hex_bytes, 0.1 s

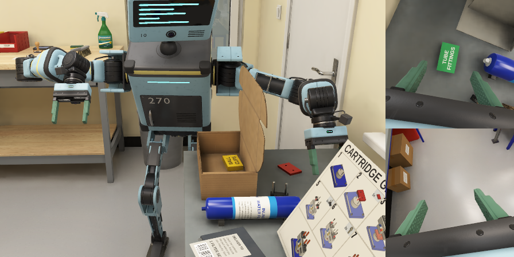R -397 409 1130, 2 71 -70, -100 0 -2, 86. L 392 503 957, 8 87 -48, -98 -1 -18, 80. Base. Camera 616, 0 36 93, 100 0 0

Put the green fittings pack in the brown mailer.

80080080080080080037D7F77F1882800800800459800800800
